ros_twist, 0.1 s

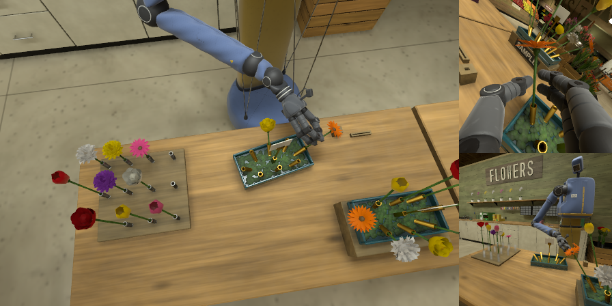R 629 -151 905, 91 32 -26, 41 -76 50, 7, tips 0 -16 177, 15 14 178, -15 14 178. Base. Camera 869 -557 1711, -33 11 -94, 33 95 -1

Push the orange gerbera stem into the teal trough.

twist: {linear: {x: 0.000, y: 0.000, z: 0.000}, angular: {x: 0.00, y: 0.00, z: 0.00}}
gripper: {position: 0.018}
thumb: {thumb_x: 0.000, thumb_y: 0.000, thumb_z: 0.000}
index: {index_x: 0.000, index_y: 0.000, index_z: 0.000}
middle: {middle_x: 0.000, middle_y: 0.000, middle_z: 0.000}
cmd_vel: {linear: {x: 0.000, y: 0.000}, angular: {z: 0.00}}
